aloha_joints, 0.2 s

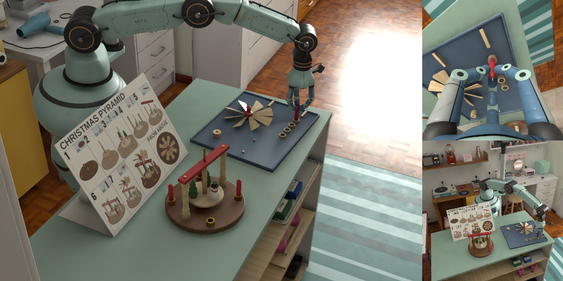R joints -23 65 42 -3 68 82, 627 275 76, 0 0 -100, 53 -85 0, 9, tips 0 -12 146, 11 6 146, -11 6 146. Torso joints 299. Base. Camera 1097 -1313 1114, -36 72 -59, 89 45 0
[-0.405, 1.137, 0.726, -0.046, 1.179, 1.430, 0.06, 0.000, -0.012, 0.146, 0.011, 0.006, 0.146, -0.011, 0.006, 0.146, 0.299, 0.000, 0.000, 0.000]

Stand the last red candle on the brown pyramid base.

[-0.388, 1.092, 0.746, -0.043, 1.205, 1.411, 0.00, 0.000, -0.004, 0.141, -0.002, -0.001, 0.139, 0.002, -0.001, 0.138, 0.300, 0.000, 0.000, 0.000]
